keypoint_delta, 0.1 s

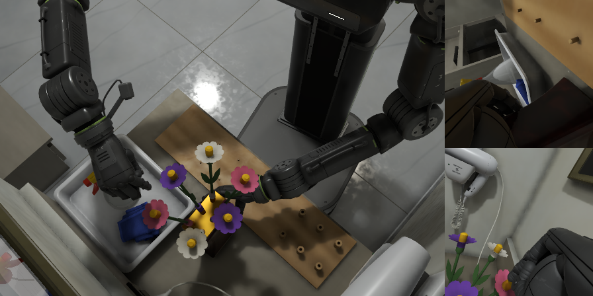R -182 774 252, 37 91 -16, 26 -27 -93, 0, tips 17 37 68, 15 40 105, 5 36 63, -8 34 55, -18 32 50. L -83 1081 268, -52 45 -72, 81 0 -59, 51, tips 13 -3 104, 18 -67 105, 4 -68 106, -10 -68 102, -23 -85 88. Base. Camera 1912, -6 92 38, 100 6 0

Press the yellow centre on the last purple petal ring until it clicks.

R518510556496497469498492471t500500500i499501500m500500499r500500500l500501500 L500500500488500509512500492t502461492i500520496m500511498r500505500l500502501 B500500500
